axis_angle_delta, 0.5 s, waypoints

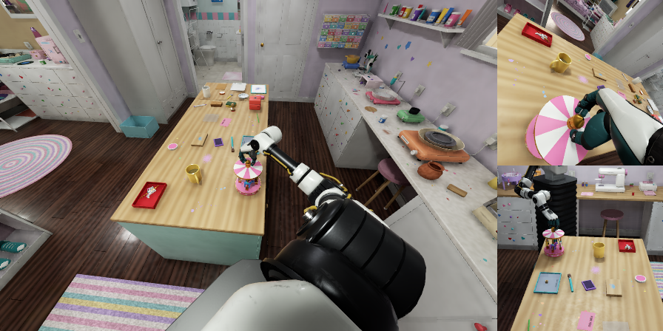R 480 -464 201, 0 -2 -100, 98 22 -1, 32, tips 14 23 124, 24 70 125, 6 71 125, -10 40 66, -21 39 59. Base. Head -44 47. Camera 48 -58 803, 50 -47 -73, -69 -72 0

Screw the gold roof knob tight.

position: 0.1 0.0 0.1; rotation: 0.02 0.01 1.00 43.7; gripper: 2.0; thumb: 0.1 0.7 0.0; index: 0.0 -0.7 0.0; middle: 0.0 -0.6 0.0; little: -0.1 0.0 0.0
base: 0.0 0.0 0.0
